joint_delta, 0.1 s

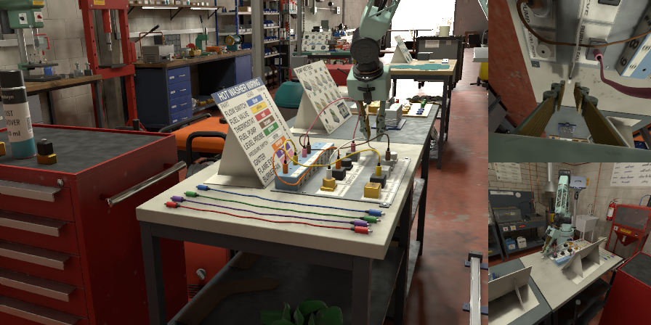R joints 46 31 115 -57 24 -83, 498 -642 941, -1 -47 -88, 100 -2 0, 26. Torso joints 46. Base. Camera 231 980 1315, 40 -87 -28, -91 -41 -3

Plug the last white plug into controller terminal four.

R500500501497498503500 B500500500
